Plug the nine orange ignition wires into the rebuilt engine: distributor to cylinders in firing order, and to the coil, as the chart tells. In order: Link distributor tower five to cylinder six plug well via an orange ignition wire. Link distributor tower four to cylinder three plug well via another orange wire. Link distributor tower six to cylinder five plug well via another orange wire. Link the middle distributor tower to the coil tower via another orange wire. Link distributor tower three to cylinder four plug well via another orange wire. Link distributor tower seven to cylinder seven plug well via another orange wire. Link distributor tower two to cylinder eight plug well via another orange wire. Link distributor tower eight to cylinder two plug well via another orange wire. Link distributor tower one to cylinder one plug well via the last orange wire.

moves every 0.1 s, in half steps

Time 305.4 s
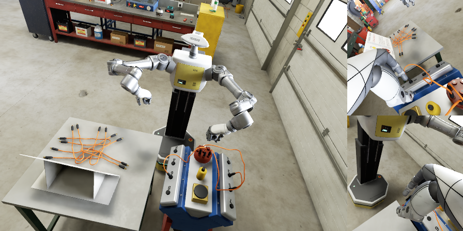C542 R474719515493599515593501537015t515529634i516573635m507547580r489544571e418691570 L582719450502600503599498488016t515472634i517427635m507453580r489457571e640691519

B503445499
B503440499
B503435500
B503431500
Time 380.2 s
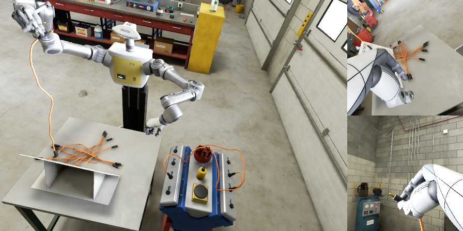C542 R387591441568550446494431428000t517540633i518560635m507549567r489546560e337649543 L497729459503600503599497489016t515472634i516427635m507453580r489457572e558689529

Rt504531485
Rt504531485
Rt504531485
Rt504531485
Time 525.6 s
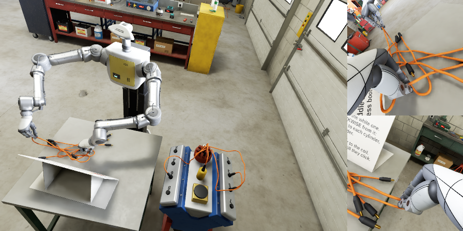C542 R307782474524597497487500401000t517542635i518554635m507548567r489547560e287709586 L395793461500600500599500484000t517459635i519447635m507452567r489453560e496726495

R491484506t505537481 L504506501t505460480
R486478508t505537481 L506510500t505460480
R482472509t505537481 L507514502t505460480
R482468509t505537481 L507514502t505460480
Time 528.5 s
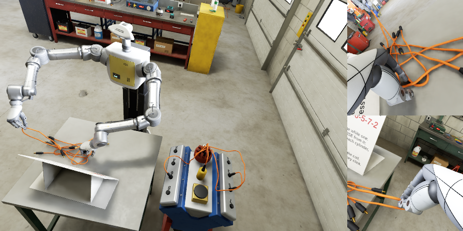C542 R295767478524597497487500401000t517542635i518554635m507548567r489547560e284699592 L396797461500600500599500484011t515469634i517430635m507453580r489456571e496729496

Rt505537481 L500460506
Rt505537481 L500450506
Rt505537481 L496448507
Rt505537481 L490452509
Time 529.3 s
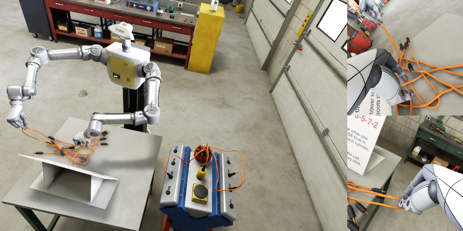C542 R295767478524597497487500401000t517542635i518554635m507548567r489547560e284699592 L386782466500600500599500487011t515469634i517430635m507453580r489456571e493721493

Rt505537481 L443484534500494500500e454494498
Rt505537481 L444488531500496500500
Rt505537481 L448496524
Rt505537481 L451504519501498502500
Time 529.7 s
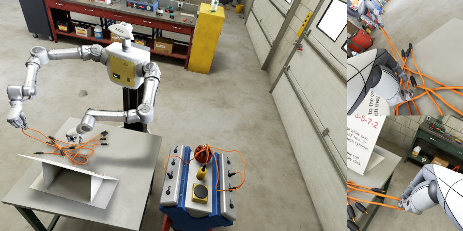C542 R295767478524597497487500401000t517542635i518554635m507548567r489547560e284699592 L374780472500600500599500490011t515469634i517430635m507453580r489456571e483720493

Rt505537481 L452510515
Rt505537481 L453512516
Rt505537481 L456512515
Rt505537481 L462510512
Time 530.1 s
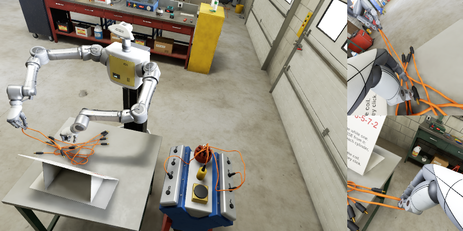C542 R295767478524597497487500401000t517542635i518554635m507548567r489547560e284699592 L364783474500600501599500490011t515469634i517430635m507453580r489456571e474723494

Rt505537481 L471506509
Rt505537481 L483502506
Rt505537481 L495500503
Rt505537481
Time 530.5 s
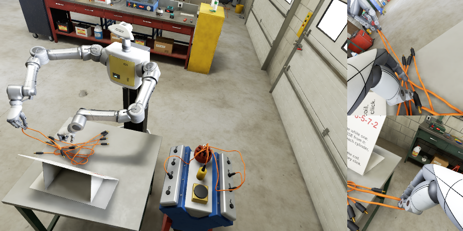C542 R295767478524597497487500401000t517542635i518554635m507548567r489547560e284699592 L360784475500600501600500490011t515469634i517430635m507453580r489456571e469724495

Rt505537481
Rt505537481
Rt505537481
R504490501t505537481
R509480502t505537481e502490493
R513468501t505537481e502486493
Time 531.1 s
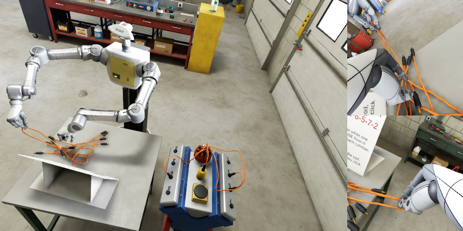C542 R295765478524597497487500401000t517542635i518554635m507548567r489547560e284698592 L360784475500600501600500490011t515469634i517430635m507453580r489456571e469724495

R515460500t505537481e503480495
R515456500t505537481
R515452500t505537481
R515452500t505537481
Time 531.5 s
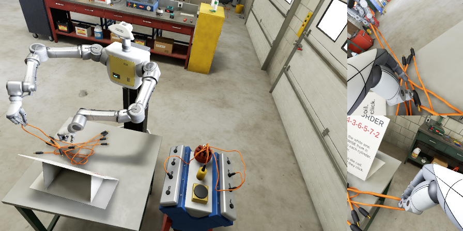C542 R298757478524597497487500401000t517542635i518554635m507548567r489547560e284694593 L360784475500600501600500490011t515469634i517430635m507453580r489456571e469724495

R516452500t505537481
R516452500t505537481
R516452500t505537481
R516452500t505537481
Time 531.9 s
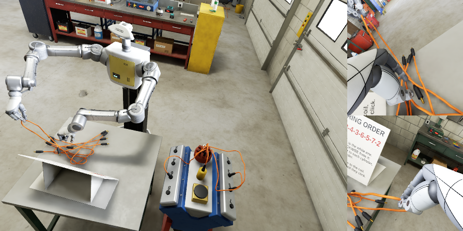C542 R300747477524597497486500401000t517542635i518554635m507548567r489547560e284690593 L360784475500600501600500490011t515469634i517430635m507453580r489456571e469724495

R516452498t505537481
R514454498t505537481
R515452500t505537481
R515454502t505537481
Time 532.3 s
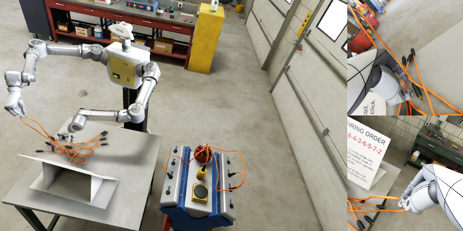C542 R303738477524597497487500401000t517542635i518554635m507548567r489547560e285686593 L360784475500600501600500490011t515469634i517430635m507453580r489456571e469724495

R515458500t505537481
R512468499t505537481
R508480500499500498500t505537481e505490488
Rt505537481
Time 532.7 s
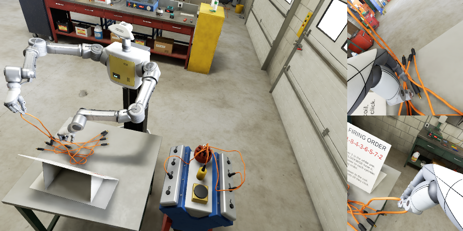C542 R305732477524597497487500401000t517542635i518554635m507548567r489547560e285683592 L360784475500600500600500490011t515469634i517430635m507453580r489456571e469724495

R503494503t505537481
Rt505537481
Rt505537481
Rt505537481
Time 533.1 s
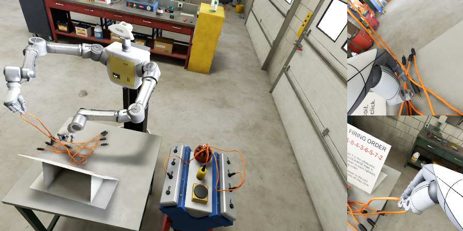C542 R305732477525597497487500401000t517542635i518554635m507548567r489547560e285683593 L360784475500600500600500490011t515469634i517430635m507453580r489456571e469724495

Rt505537481
Rt505537481
R502494501t505537481
R501490502t505537481
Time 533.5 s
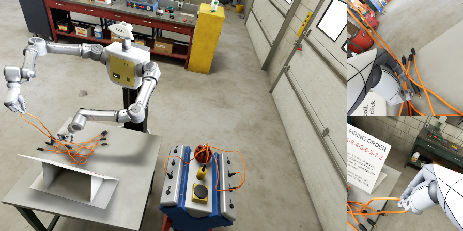C542 R305732477525597497487500401000t517542635i518554635m507548567r489547560e285683593 L360784475500600500600500490011t515469634i517430635m507453580r489456571e469724495

R499484502t505537481
R495476503t505537481
R493470504501500502500t505537481
R490466503t505537481
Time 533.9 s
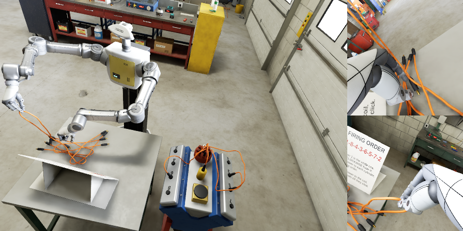C542 R303728477524597497487500401000t517542635i518554635m507548567r489547560e285681593 L360784475500600500600500490011t515469634i517430635m507453580r489456571e469724495

R490464503t505537481
R491464504t505537481
R491464504t505537481
R490464503t505537481
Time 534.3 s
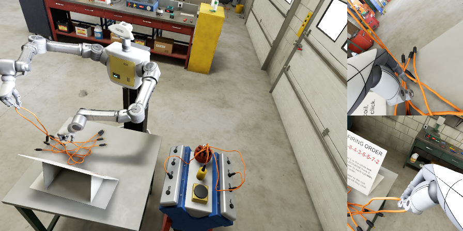C542 R301721477524597497487500401000t517542635i518554635m507548567r489547560e286679593 L360784475500600500600500490011t515469634i517430635m507453580r489456571e469724495

R492468502t505537481
R497478503t505537481
R499486502t505537481
Rt505537481
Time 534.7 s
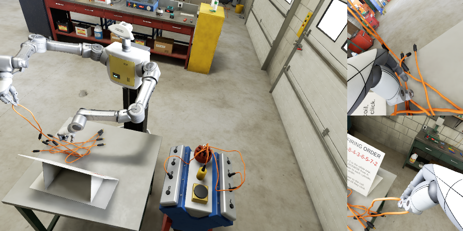C542 R299717477524597497487500401000t517542635i518554635m507548567r489547560e286677593 L360784475500600500600500490011t515469634i517430635m507453580r489456571e469724495

Rt505537481
Rt505537481
Rt505537481
Rt505537481
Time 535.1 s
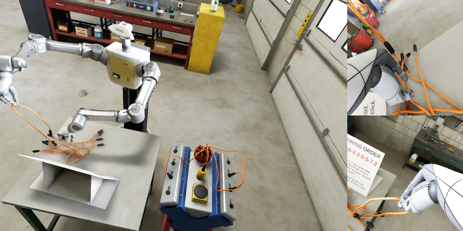C542 R299716477524597497487500401000t517542635i518554635m507548567r489547560e286677593 L360784475500600500600500490011t515469634i517430635m507453580r489456571e469724495

Rt505537481
Rt505537481
Rt505537481
Rt505537481
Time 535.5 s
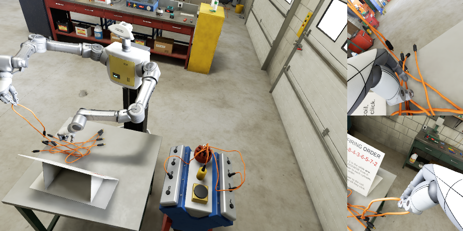C542 R299716477524597497487500401000t517542635i518554635m507548567r489547560e286677593 L360784475500600500600500490011t515469634i517430635m507453580r489456571e469724495

Rt505537481
Rt505537481
Rt505537481
Rt505537481
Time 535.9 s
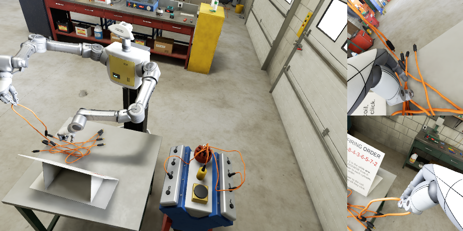C542 R299716477524597497487500401000t517542635i518554635m507548567r489547560e286677593 L360784475500600500600500490011t515469634i517430635m507453580r489456571e469724495

Rt505537481
Rt505537481
Rt505537481
Rt505537481
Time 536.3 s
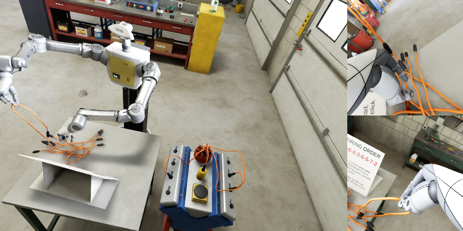C542 R299716477524597497487500401000t517542635i518554635m507548567r489547560e286677593 L360784475500600500600500490011t515469634i517430635m507453580r489456571e469724495

Rt505537481
Rt505537481
Rt505537481
Rt505537481
